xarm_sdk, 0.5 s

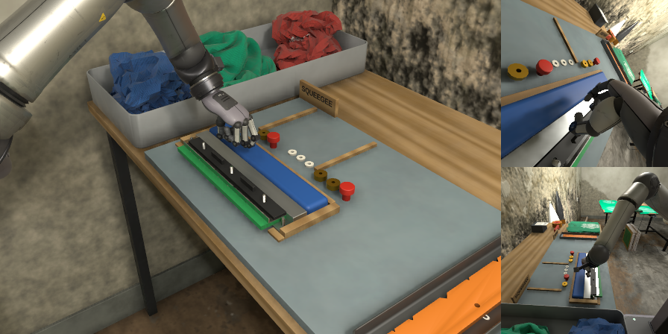R 511 -44 63, 0 0 -100, 36 -93 0, 15, tips 14 20 90, 14 59 91, 5 37 62, -8 34 54. Base. Camera 85 -756 582, 44 69 -57, 83 -55 -3
arm.set_servo_cartesian([511.2, -44.3, 62.7, 179.8, 0.0, 20.8])
arm.set_gripper_position(159)
arm.move_thumb(13.9, 19.9, 90.0)
arm.move_index(14.2, 58.7, 90.6)
arm.move_middle(5.1, 36.5, 61.6)
arm.move_ring(-8.3, 33.9, 54.3)
base.move(0.0, 0.0, 0.0)

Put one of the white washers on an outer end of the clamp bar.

arm.set_servo_cartesian([605.7, -71.7, 61.7, 180.2, 0.1, 70.2])
arm.set_gripper_position(114)
arm.move_thumb(13.8, 23.9, 89.4)
arm.move_index(14.8, 54.4, 90.8)
arm.move_middle(5.1, 36.8, 61.7)
arm.move_ring(-8.3, 33.8, 54.8)
base.move(-0.1, 0.1, 0.0)
